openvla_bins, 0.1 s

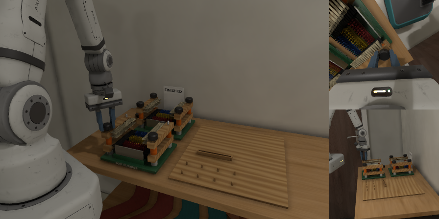R -198 56 835, 3 93 37, -85 22 -48, 30. Camera 491, -2 -93 -38

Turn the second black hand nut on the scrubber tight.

128 128 128 129 164 143 0
